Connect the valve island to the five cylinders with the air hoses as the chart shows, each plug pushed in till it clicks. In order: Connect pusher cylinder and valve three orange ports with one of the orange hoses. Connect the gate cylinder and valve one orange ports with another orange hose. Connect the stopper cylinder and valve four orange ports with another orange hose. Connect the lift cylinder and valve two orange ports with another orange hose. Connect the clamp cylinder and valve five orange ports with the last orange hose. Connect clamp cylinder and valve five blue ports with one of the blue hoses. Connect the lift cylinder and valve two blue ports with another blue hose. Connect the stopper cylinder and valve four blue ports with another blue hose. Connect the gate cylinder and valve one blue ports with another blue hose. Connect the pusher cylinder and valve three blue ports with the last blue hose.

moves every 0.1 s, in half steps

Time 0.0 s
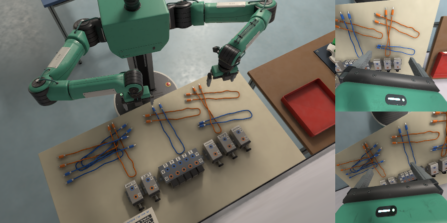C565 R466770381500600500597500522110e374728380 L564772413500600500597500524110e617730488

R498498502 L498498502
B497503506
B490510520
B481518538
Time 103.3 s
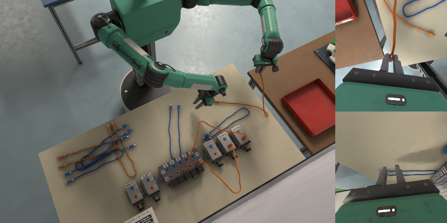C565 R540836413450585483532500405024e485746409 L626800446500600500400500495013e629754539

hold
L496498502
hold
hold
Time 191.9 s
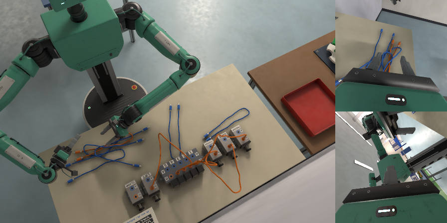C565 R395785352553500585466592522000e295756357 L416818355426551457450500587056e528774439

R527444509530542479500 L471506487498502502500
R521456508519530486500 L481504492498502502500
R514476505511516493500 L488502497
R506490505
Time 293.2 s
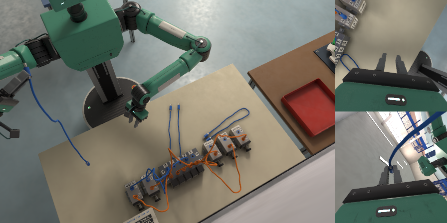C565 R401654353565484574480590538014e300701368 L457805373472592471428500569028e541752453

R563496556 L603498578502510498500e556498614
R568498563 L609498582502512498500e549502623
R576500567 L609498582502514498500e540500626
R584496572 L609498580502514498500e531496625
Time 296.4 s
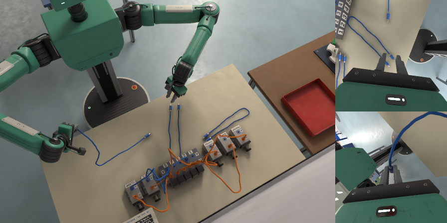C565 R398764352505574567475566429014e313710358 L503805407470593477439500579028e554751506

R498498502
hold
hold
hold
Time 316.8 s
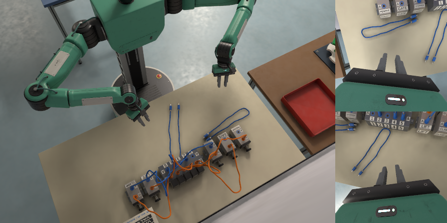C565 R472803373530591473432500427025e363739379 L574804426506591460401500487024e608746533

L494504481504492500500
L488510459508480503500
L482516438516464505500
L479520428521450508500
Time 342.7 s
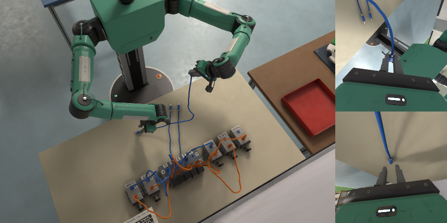C565 R461836376448585492516500401025e407748373 L528764421442573536428433520013e596751483

hold
R496498502
hold
hold
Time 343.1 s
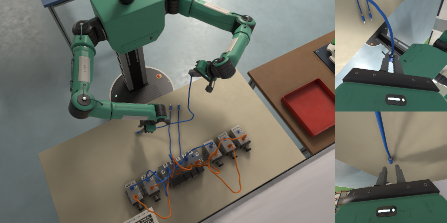C565 R461836376448585492516501401025e406747373 L528764421442573536428433520013e596751483

hold
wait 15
R496504500501504494500
R494512499501506486500
R494522501502508476500
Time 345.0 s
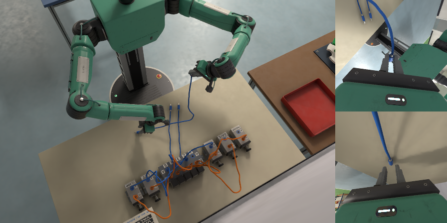C565 R461838376453588494513500401025e403748372 L529764421442573536428433520013e596751483

R494528501501508470500
R496530502500506478500e464512499
R496528500501504490500
R500522502
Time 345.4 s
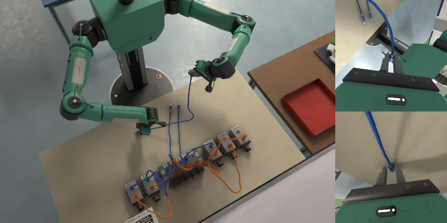C565 R460844376465594496509500400025e396751372 L528764421442573536428433520013e596751483

R498516502500500498500
hold
hold
hold
R500500502
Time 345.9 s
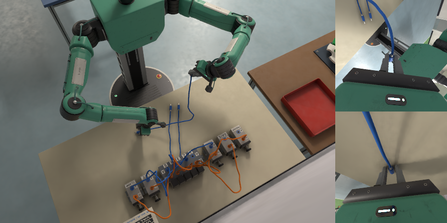C565 R460846376466594496509499400025e395752372 L528764421442573536428433520013e596751483

hold
hold
hold
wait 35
R500500502500500500476
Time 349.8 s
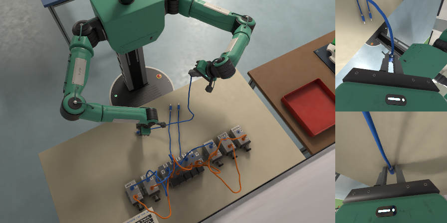C565 R460846376466594496509499400025e395752372 L528764421442573536428433520013e596751483

hold
hold
hold
hold
hold
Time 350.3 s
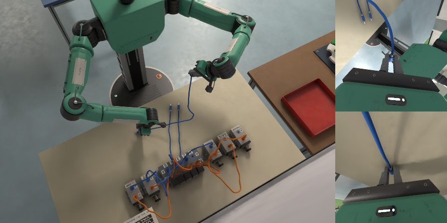C565 R460846376466594496509500400014e395752372 L528764421442573536428433520013e596751483

hold
hold
R498496502 L500500502
R498476502 L511512495496498500500
R500452500500502498500 L523528486490496499500
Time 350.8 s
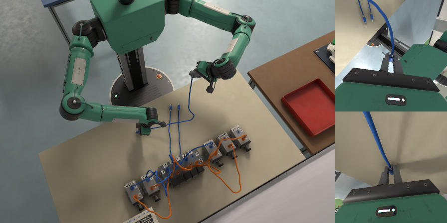C565 R460843376466594496509499400014e395751372 L530766420442574534428434521013e596752483

R508424501501506488500 L540550476480492496500
R516406499500514476500 L553566467470490493500
R529408495500522460500 L558574459461486490500
R543424490499526450500 L559574453455480488500e521526554
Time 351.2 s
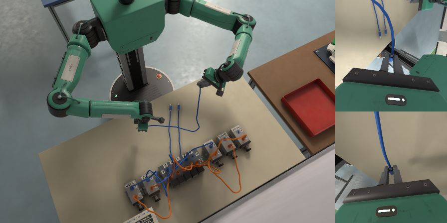C565 R465825375487599499497499400014e384744373 L541781412444582511423443528013e599757490

R556442485497530443500 L557572451451476487500e521522558
R566454480493530441500 L557568453449474485500e520528566
R575466475489530443500 L555564453449472483500
R581470469487530443500 L553560453450470481500
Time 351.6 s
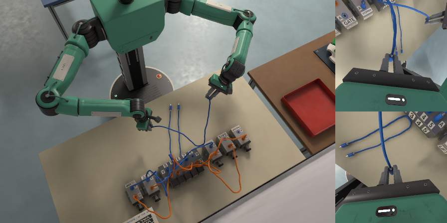C565 R479816370527596492475499403014e373745375 L554795402455585472412463529013e604763504

R586478466483530442500 L551558450452468481500
R588486462481528444500 L549556452452466481500
R592494458477528448500e527548494 L547556452454464482500e501520528
R595502455475528449500e541566494 L545556450455464482500e496540522
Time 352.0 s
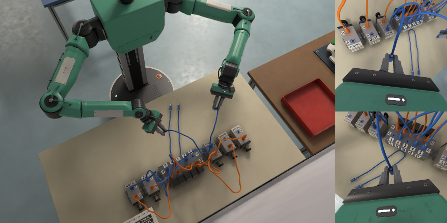C565 R498813361557576470455499411014e374753375 L564808391479574437402484515013e605768514

R599516451474526453500e553592497 L545554446455464482500
R597530449478522460500e566604502 L541558446459464482500
R585538454483516470500e568592506 L533554449467470485500
R566544462488510483500e564570508 L523550452475478490500
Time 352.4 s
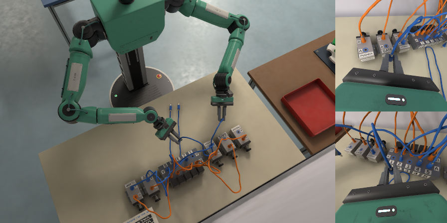C565 R517820350568555452442501418014e386771375 L573821380503557418400497495013e601782514

R549540470493506491500 L514540459484486495500
R534534479 L505532468
R519520490 L500518482
R504508498 L499504494
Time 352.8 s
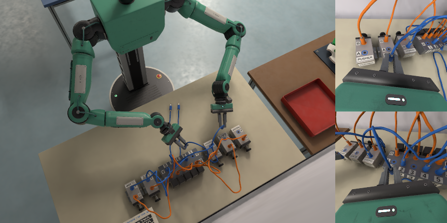C565 R524826346569553450441501419014e394778376 L575827374507553416400499490013e597790510

R498500502
hold
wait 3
L498498500
hold
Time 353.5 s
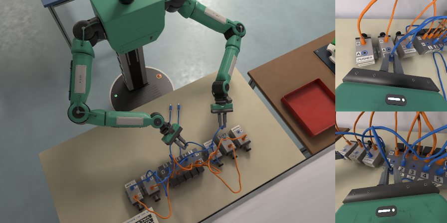C565 R524826346569553450441500419014e394779377 L575827374507553416400499490013e597790510

hold
hold
R509496491 L503496488498500500500
R520494478 L507494470
R533494465500498500500 L510494453496500500500
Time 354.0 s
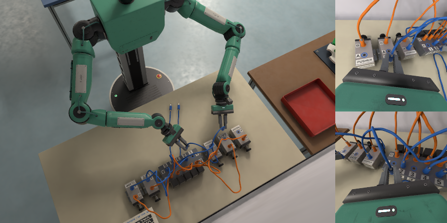C565 R526826344569553450441500419014e396778376 L576826371507552415400499490013e597790507

R540496460e551478495 L511496445496500500500
R535500465e551482497 L510502453496500500500
R524502474e536496501 L507504467
R511512489 L503510484
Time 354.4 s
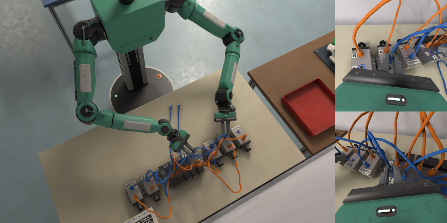C565 R534826337569553451442501419014e405775376 L578827361507551414400498491013e594790499

R502516498 L498514496
R498524502 L498524502
R498526500 L498526502
R498522500500500502500 L498520502
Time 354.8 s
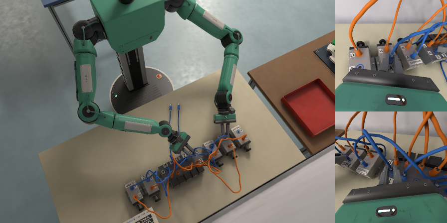C565 R534830336569552450442500419014e406779377 L578830360508550413400499491013e592793499

hold
hold
hold
R498520502504502502500 L498518500
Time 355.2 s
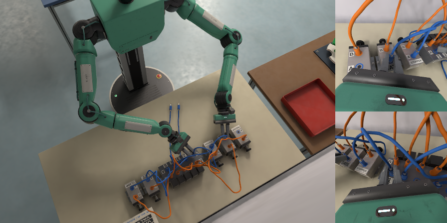C565 R534830336569552450442500419014e406779377 L578831360508549413400499491013e592794499

R498528502 L500528502506500503500
R498534502 L500534502
R498538502 L500538502e497502492
R498532504 L500532502e499500494
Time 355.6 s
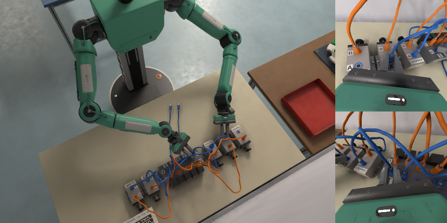C565 R534832336569551450441500419014e406781378 L578833360507549413400498491013e592794498

L500530504
R498524504505500507500 L500522502
R498516502 L500514502
R498506502 L500504502
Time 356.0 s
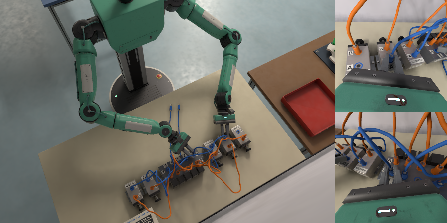C565 R534832336569552450441500419014e406781378 L578833360507549413400498491013e592794498

R498498502 L500496502
hold
R498496504
hold
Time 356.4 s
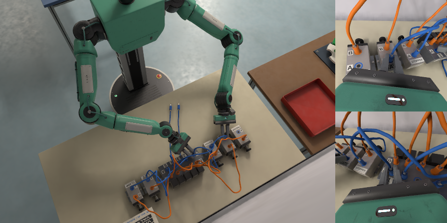C565 R534832336568554451441500419014e406779377 L578833360507552415400498491013e593793498

hold
R498498502500500500511e506490499 L500496502500498500511
R496496504e504490498 L500494504
R483486512 L496488518
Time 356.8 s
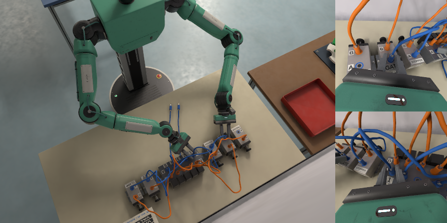C565 R534831336568554451441500419025e406778377 L579832361507552415401498490024e593792498

R468474525 L495478536
R450460538502502502500 L493468556
R441452551507506507500 L494460570502504500500e529474553
R438454563520520520500e477444486 L492456586510514499500e542438562
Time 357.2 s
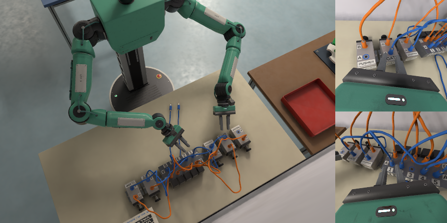C565 R523823345564558450438501422025e396775375 L577825373506553415400498492024e597790508

R439462573535532535500 L489454599520528498500
R446472581546540544500 L488458605526538498500
R454480586552544547500 L490464606530542497500
R462486589556544543500 L490468606533544495500
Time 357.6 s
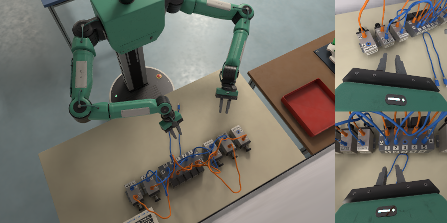C565 R512818362529588462418502444025e402763373 L576817395487568428402500518024e606771523

R467490593561544538500 L488468605533546493500
R471494598563544532500e554496505 L490468610531546489500
R474496602566544528500e541514508 L492470612529546487500
R480498605566544522500e525534508 L493470618527542486500
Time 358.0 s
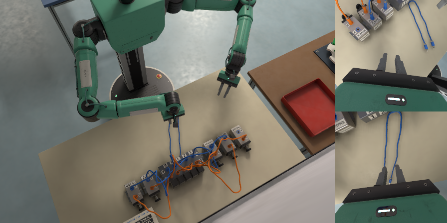C565 R507817383502600501404502473025e411762374 L574811418473583451412500548024e607761535

R484508609567544516500e509550509 L495470618523538486500
R488522611567542510500 L497474614519532488500
R490536608564540506500 L498474604515526489500
R494554586548530502500 L496480582511518493500
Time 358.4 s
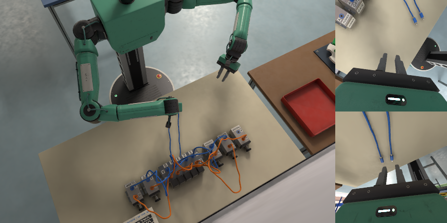C565 R504823405502589545400500503025e410775376 L574806441473590467424501565024e606756549

R496566560530520501500 L497486558506510497500
R497564534516510499500 L499492530504504498500
R497552516
R498530504
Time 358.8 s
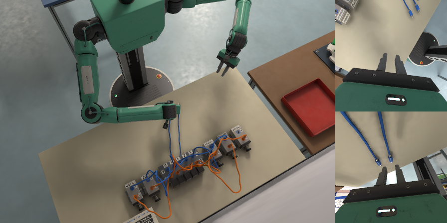C565 R504835411505584553400500509025e408785379 L574805446473591470426500567024e605754555

R498510502
hold
hold
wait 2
R496498500
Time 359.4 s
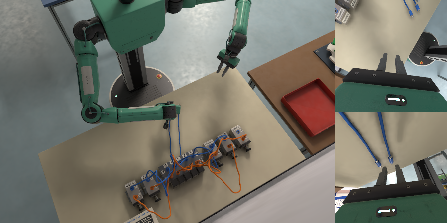C565 R504836411505584553400500509025e408786380 L574805446473591470426500567024e605754555

R496498498
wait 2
R498498502
hold
R498502502
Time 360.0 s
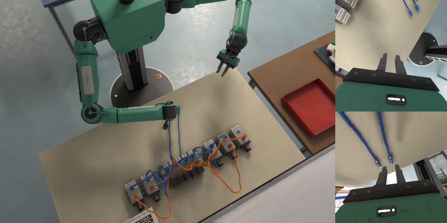C565 R504836411505584553400500509025e408786379 L574805446473591470426500567024e605754555

R498510504
R497520506504498500500
R497528508506498501500
R497532510506498499500
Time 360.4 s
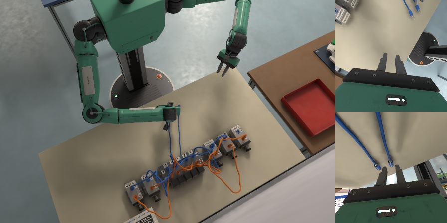C565 R504841412504583556400499508025e408788381 L574805446473591470426500567024e605754555

R497532508
R497526506
R498520502
R498512502
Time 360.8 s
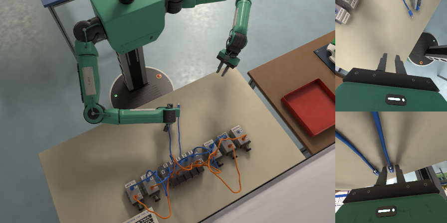C565 R504846413504582557400500508025e408792382 L574805446473591470426500567024e605754555

hold
R498502502
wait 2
R498500502500500500475
R498498502
hold
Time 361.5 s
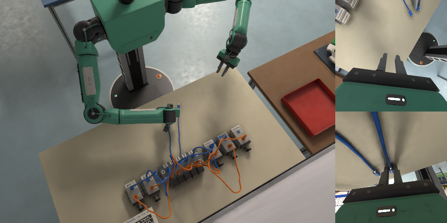C565 R504846413504582557400500508013e408792382 L574805446473591470426500567024e605754555

hold
hold
R496494500
R494476497
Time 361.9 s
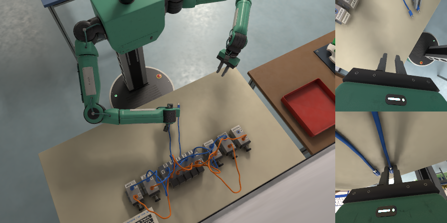C565 R504845413504582557400500508013e408792382 L574805446473591470426500567024e605754555

R489454493
R474430481496494500500
R455416468492488499500 L494498499
R438414454484474499500 L477502490502498496500
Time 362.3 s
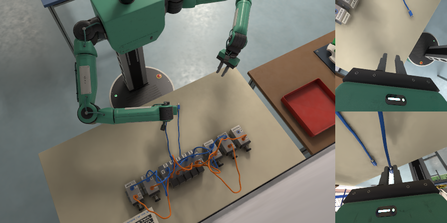C565 R497830407501585553400501502013e404784379 L573805446473591470426500567024e605754554

R425422443478462500500 L456506476507494495500
R420432436472454497500 L434512458513490489500e516508409
R418440434470450495500 L419516444518484484500e513508365
R416448434469446491500 L407520439526476478500e504512330
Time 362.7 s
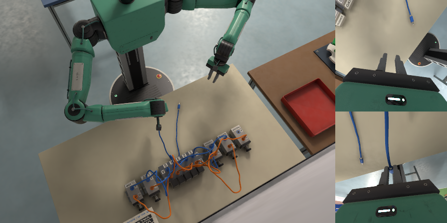C565 R481816394490594533405501468013e394771375 L559808436483596478420500560024e608756536

R416454434469444489500 L403524441532472477500e488512310
R416460432471444485500 L405526443538468475500e467504298
R416464432473448483500 L408528447542464476500
R417474438478454482500 L408530451546462476500
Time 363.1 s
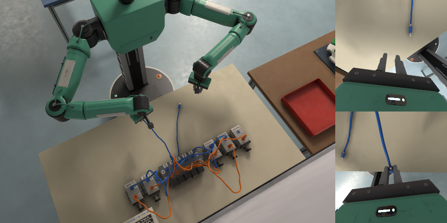C565 R464809379493599509425501434013e377762375 L539815424502600506408499538024e601757496

R423482445481460484500 L410534455550464481500
R438492458487472489500 L412542458552464485500e401508350
R456500474493484493500 L419552462549464489500e396504370
R477502488496492496500 L435556468539470492500e407504401
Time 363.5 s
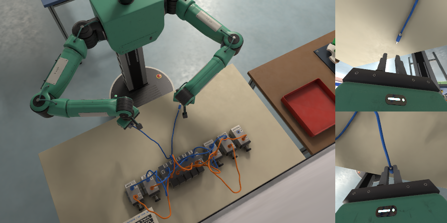C565 R452808371500600500438500421013e360760380 L521825415505590544401500513024e581759463

L452560477529478495500e424516431
L471556489514488499500e451528461
L486548497504496500500e475526484
L496526500e489514493
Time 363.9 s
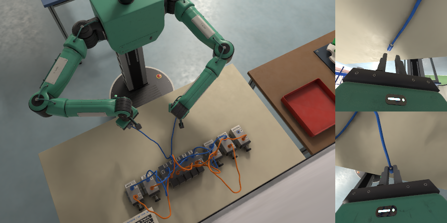C565 R451808371500600500439500421013e359760381 L516836412503585553400501505024e570763453

L500508502e496506498
Le498506500
hold
hold
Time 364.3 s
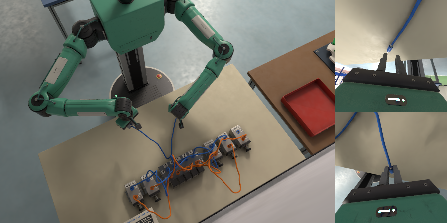C565 R451808371500600500439500421013e358760381 L516836412503585553400500505024e570764453

hold
hold
R504498504 L502498504
L504498504
R504498504
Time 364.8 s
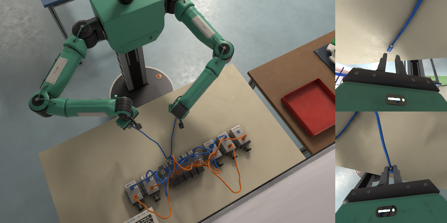C565 R452808371500600500439500421013e359760381 L516836412503585553400500505024e570764453

hold
hold
hold
L502506504502506500500
L503516506502514500500
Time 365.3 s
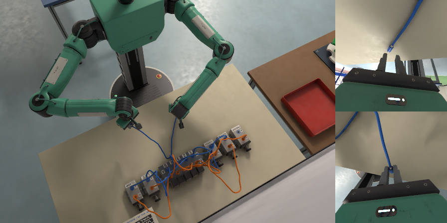C565 R452808371500600500439500421013e359760380 L516837412504585553400500507024e570764453

L505524509504524500500
L505528511504530500500
L503530508504524498500
L503530508502514500500
